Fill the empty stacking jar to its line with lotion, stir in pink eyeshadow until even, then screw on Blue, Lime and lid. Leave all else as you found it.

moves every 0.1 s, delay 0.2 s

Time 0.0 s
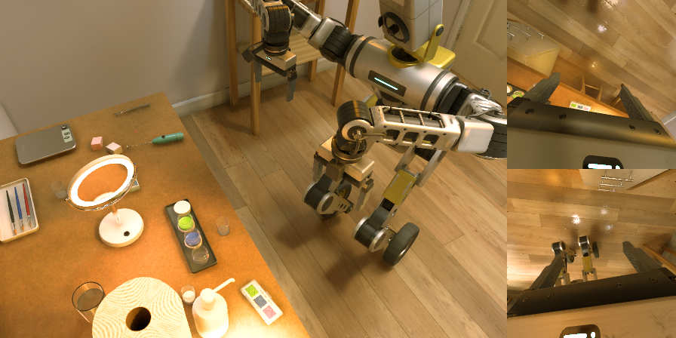C548 R513689497500600500429500571110e502648566 L547691405500600500571500429110e618649407

hold
B504500503
B513500512
B526501523
B539501534
L500501498 B549502542
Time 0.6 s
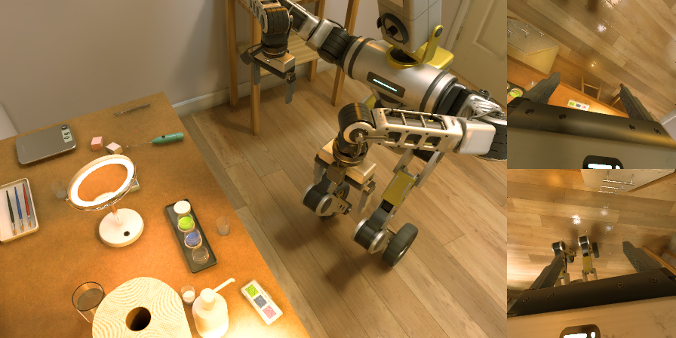C548 R511689489500600500427500568110e496648559 L547691399500600500573500432110e618649404

B556502549
R500500498 B560503553
B562503555
L501500500 B561503553
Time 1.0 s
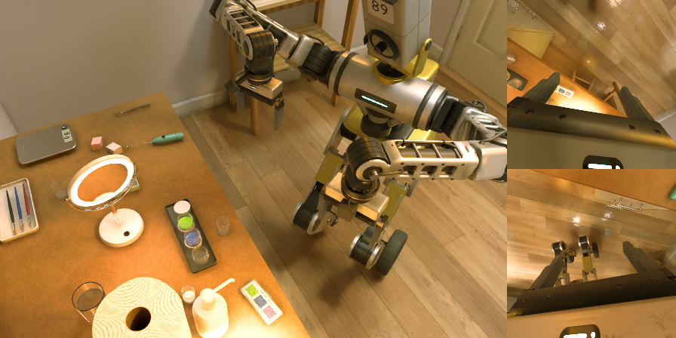C548 R500689457500600500418500557110e476648523 L549691372500600500582500443110e619649388

B556503549
B549502543
B540501536
L499500501 B528501526
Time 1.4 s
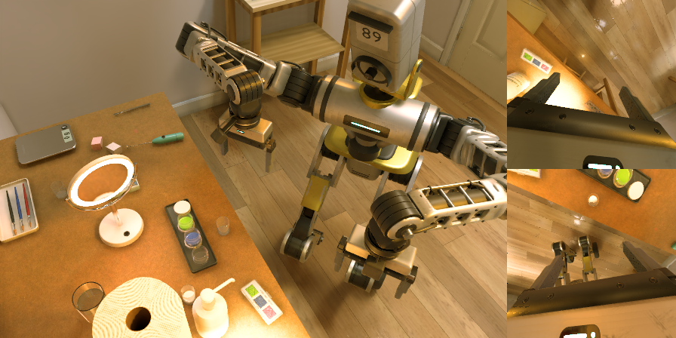C548 R494689421500600500410500544110e460648483 L556691345500600500590500456110e622649371

R500500502 B515501514
hold
hold
hold
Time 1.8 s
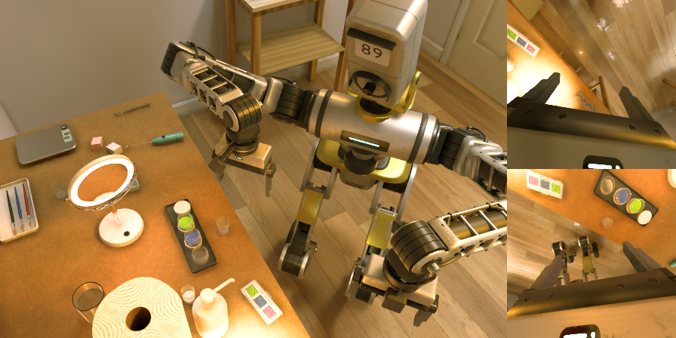C548 R494690409500600500408500539110e457648470 L559691336500600500592500461110e624649366

hold
R500500500
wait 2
R499502499 L499503502503496499500
R497504498500499500500 L497506505507491498500
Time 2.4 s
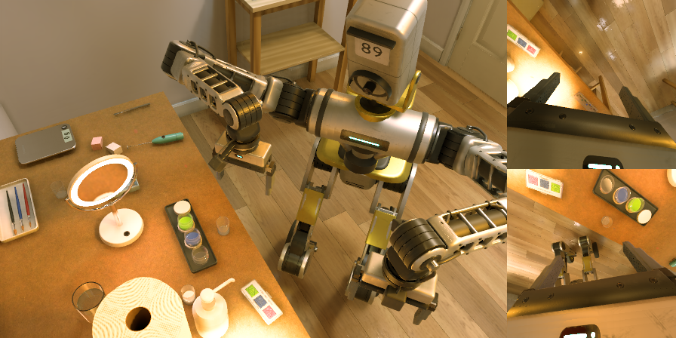C548 R494689410500600500408500539110e457648470 L559691337500600500592500461110e624649366

R496505497 L495508507510488498500
R496504498500499500500 L496508507511487498500
R497504498 L496509508512486498500
R497505497500499500500 L495509508512485498500
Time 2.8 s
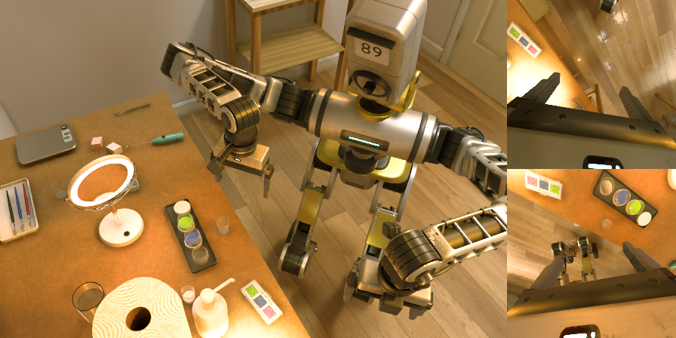C548 R492691409500600500407500538110e456649470 L557695340502599516598502479110e619652365

R495507496500498500500 L494509508512486498500
R492510495500497500500 L494509508512486499500
R491512494500497500500 L493508508511486500500
R491512494500497500500 L493508508511486500500
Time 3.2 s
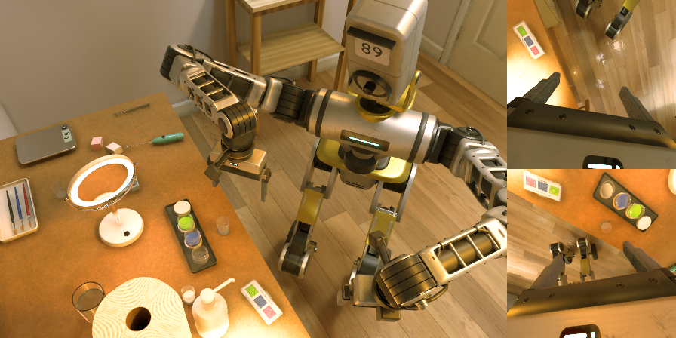C548 R490694407500600500406500535110e455651469 L555698343499595532600501499110e616656363

R491511494500497500500 L493508508512486501500e502508497
R491511494500497500481 L493508507512485502481
R491512494500497500500 L493507507511485503500
R491512493500497500464 L493508508511486503467
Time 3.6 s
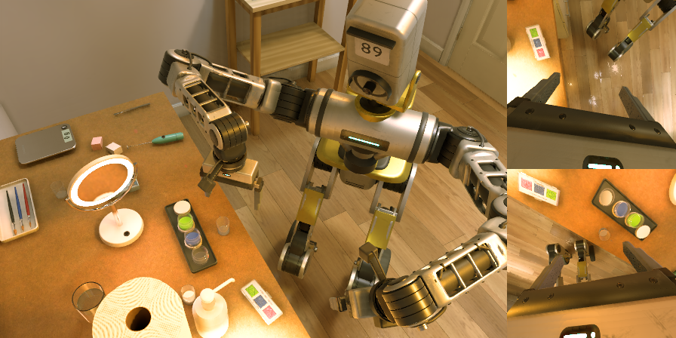C548 R486699404500600500405500531108e454653468 L552702346490588547598500521099e617660361

R491512493499497500500 L492507507511486504500
R491512493499497500481 L492507506511486505493
R490513494500497500500 L492507507511486505500
R490513494500497501500 L492507507511486506500e519521496
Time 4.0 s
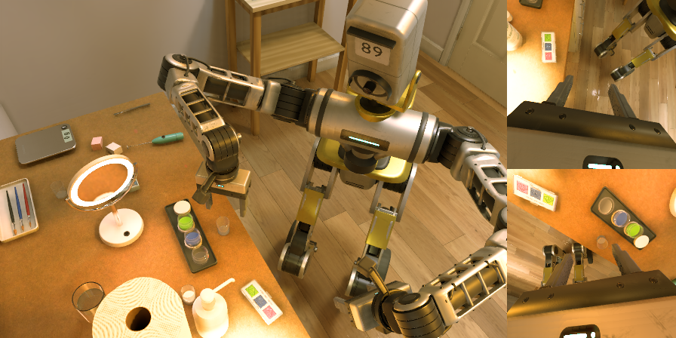C548 R482705402501600500404501526053e453656468 L548705350473578557591501542058e622666360

R491512493500497500500 L491506506510486506500e520525497
R491512493500497500500e500501497 L492506506510486506500e521525498
R491512494500497500500 L491505507509486507500e522524500
R491512493500497500500 L491505507509485508500e523525501
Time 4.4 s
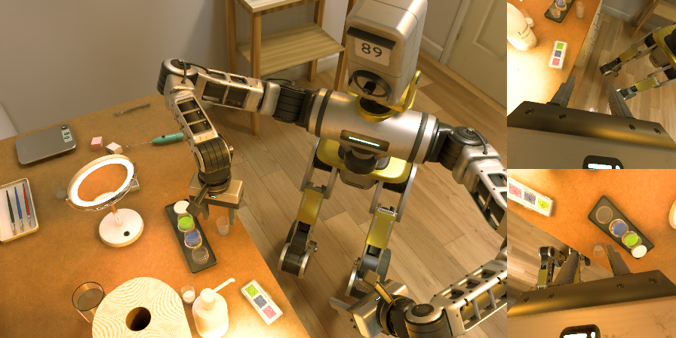C548 R477711398500600500402500521053e452658466 L544708353452564560578500563058e630676358

R490513494500497500500 L491503507509485509500e524520503
R490512493499497501500e499503498 L491501507508486509500e523518504
R491512494500497500500e499505497 L492497507507486509500e522520506
R492511494500497500500 L493493507507486510500
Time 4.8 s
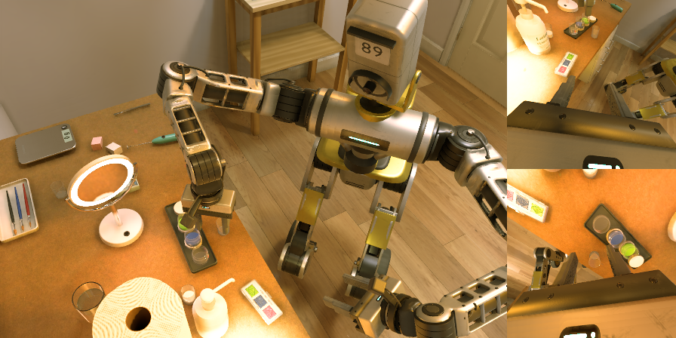C548 R473716396500600500402500517053e452659465 L540709356434551556564500577058e640685359

R491511494500497500500 L492494506507486510500
R491512494500497500500 L491497506506486510500
R491512494500497500500 L491501505505485511500e517522509
R492511494500497501500 L491503504505485511500e516524510
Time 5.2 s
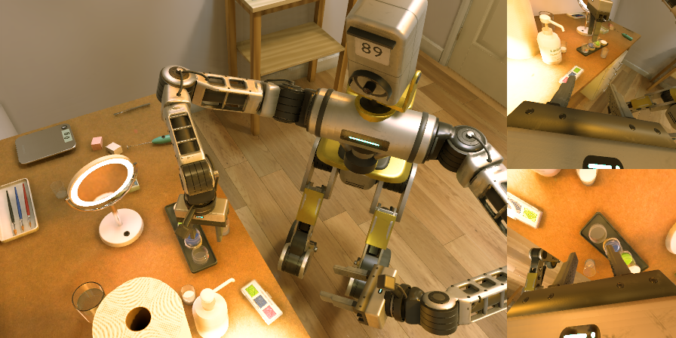C548 R469722393501600500401500512053e452662463 L536707359415533541544500590058e649692362

R494508495500498501500 L492504503504486511500
R496505497500498500500 L492504503503486512500
R497504498 L492505502503486512500e508526511
R497504498 L493505502502486511500e505527511
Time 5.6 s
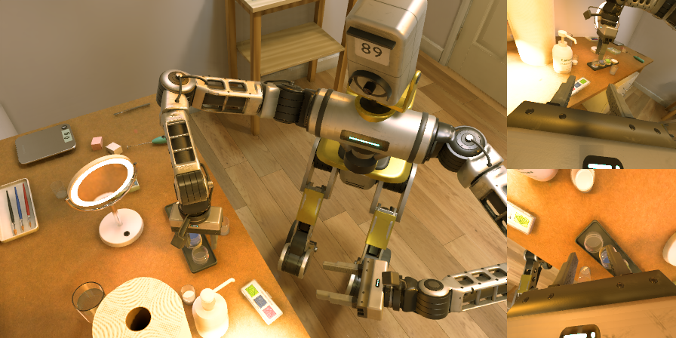C548 R466725391500600501400500509053e452663461 L533709360404515523523500597058e655701366

R497504498499499500500 L494504502501487510500
R497504498 L495503501501490509500
L497502501501494505500
hold
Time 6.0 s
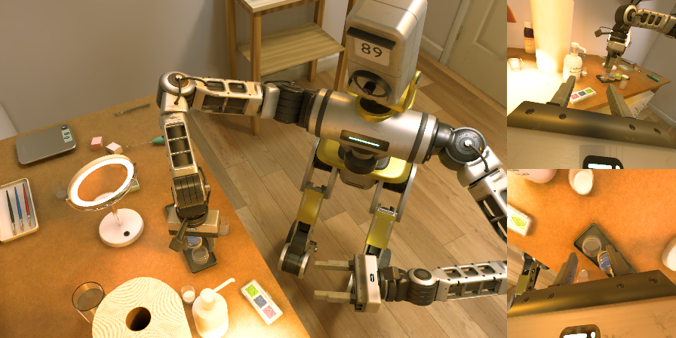C548 R465727390500600500400500508053e451664461 L530711361400501506506500600058e656712371

R500500500
hold
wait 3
R500504500
R500509500
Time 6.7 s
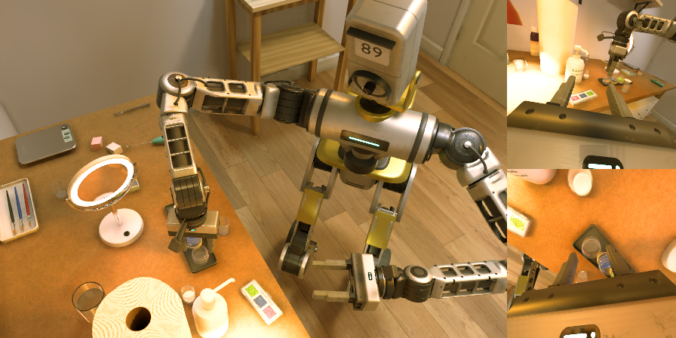C548 R465727390500600500400500508053e451664461 L530711361400500505505500600058e656712371

R500515500
R501518500
R501516501501500500500
R500512500
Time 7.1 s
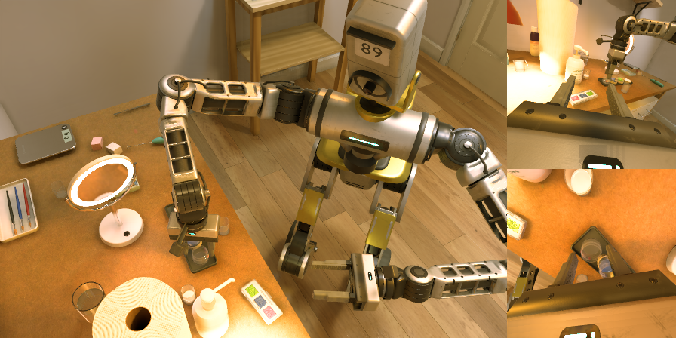C548 R465733390500600500400500508053e451666460 L530711361400500505505500600058e656712371

R500506500
hold
hold
R500500500500500500460
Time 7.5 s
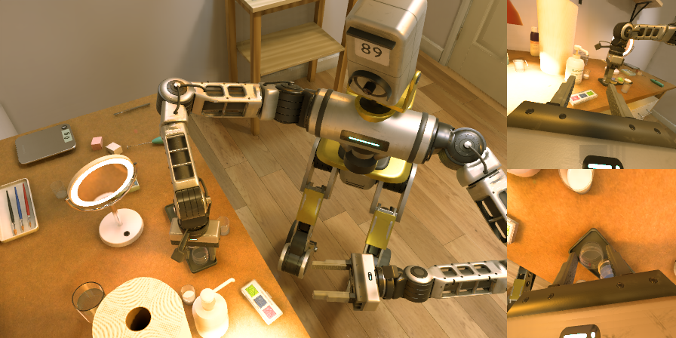C548 R465736390500600501400500508053e451667459 L530711361400500505505500600058e656712371

R500500500500500500460
R500500500500500500460
R500500500500500500490
R500500500500500500490
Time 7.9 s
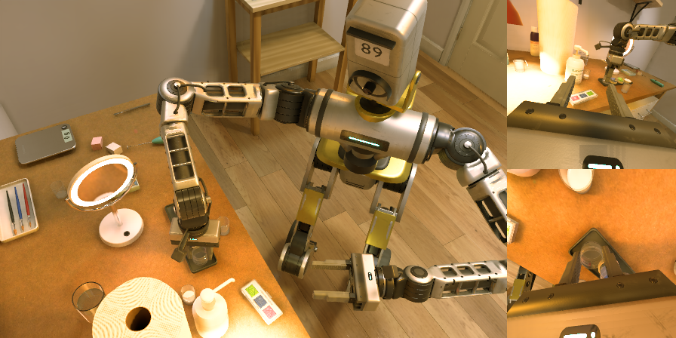C548 R465736390500600501400500508038e451667459 L530711361400500505505500600058e656712371

R500500500500500500490
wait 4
R500492500
R501483500
R503475499e503488501 L500500500
R507472496
R520472489500499500500
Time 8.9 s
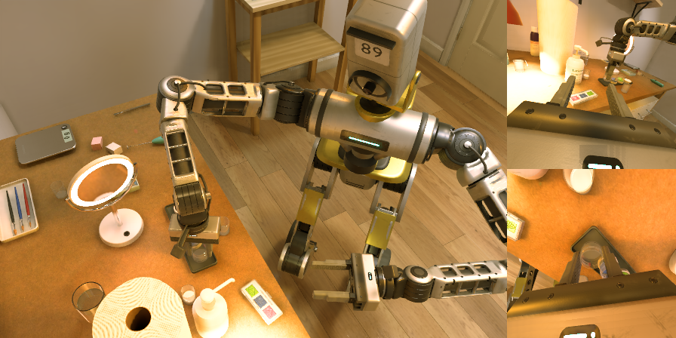C548 R466728390500600500400500508038e451664460 L530711361400500505505500600058e656712371

R534474483
R542477479
R544480478e519482470
R545484478500499500500e521483469
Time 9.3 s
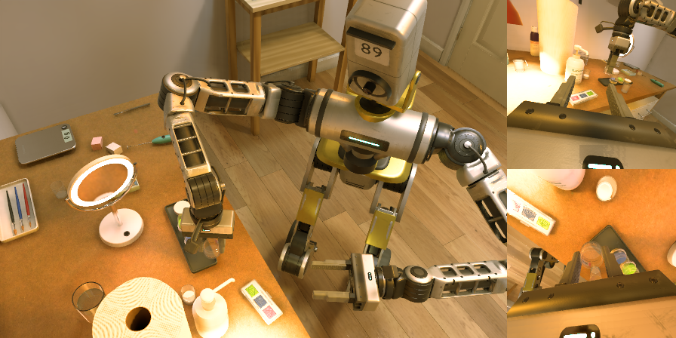C548 R479718383500600500400500507038e456658451 L530711361400500505505500600058e656712371

R546486478e523487468
R547489477e525490468
R547491477e528492468
R547491477500499499500e530493470
